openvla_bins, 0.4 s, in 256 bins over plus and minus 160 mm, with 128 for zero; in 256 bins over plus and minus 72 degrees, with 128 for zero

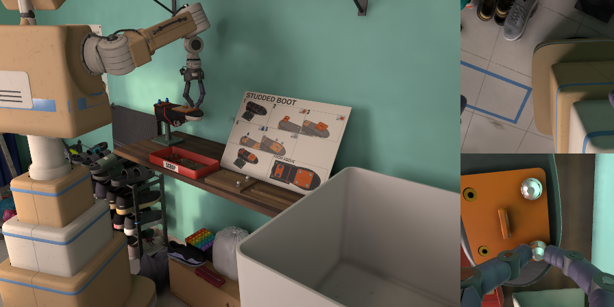R -146 -204 1479, -1 94 35, 75 -23 63, 7, tips 0 -12 145, 0 12 146. L -742 9 1519, 0 94 35, 97 9 -24, 126, tips 0 75 146, 0 -74 147. Base. Camera 1269, 0 -94 -35

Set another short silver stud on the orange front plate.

128 128 128 128 119 125 25 128 110 137 128 154 142 128 128 128 128 128 128 255 128 128 128 128 128 128 128 128 128
